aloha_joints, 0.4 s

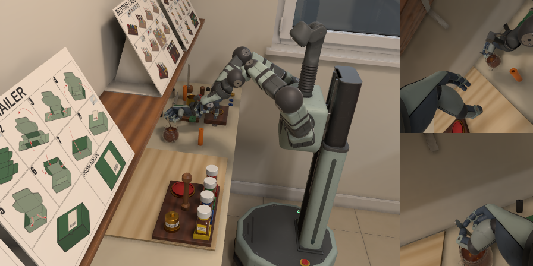R joints 122 3 55 95 35 38 58, 624 82 101, 50 76 -42, 83 -56 -3, 0, tips 14 29 90, 16 46 92, 6 37 54, -9 36 48. L joints 161 41 59 118 72 -19 -18, 442 199 210, 0 0 -100, -100 1 0, 46, tips 13 -10 104, 20 -69 106, 5 -69 105, -9 -34 55. Torso joints 533. Base. Camera 330 1644 977, 8 -86 -51, -99 -13 6
[2.812, 0.723, 1.033, 2.052, 1.258, -0.328, -0.317, 0.58, 0.013, -0.010, 0.104, 0.020, -0.069, 0.106, 0.005, -0.069, 0.105, -0.009, -0.034, 0.055, 2.123, 0.060, 0.956, 1.652, 0.616, 0.664, 1.005, 0.01, 0.014, 0.029, 0.090, 0.016, 0.046, 0.092, 0.006, 0.037, 0.054, -0.009, 0.036, 0.048, 0.533, 0.000, 0.000, 0.000]

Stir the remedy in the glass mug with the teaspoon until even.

[2.812, 0.722, 1.033, 2.052, 1.258, -0.328, -0.317, 0.58, 0.013, -0.010, 0.105, 0.020, -0.069, 0.106, 0.005, -0.069, 0.105, -0.009, -0.034, 0.055, 2.123, 0.030, 0.981, 1.653, 0.663, 0.673, 1.041, 0.00, 0.015, 0.032, 0.089, 0.016, 0.043, 0.090, 0.006, 0.037, 0.054, -0.009, 0.035, 0.049, 0.533, 0.000, 0.000, 0.000]
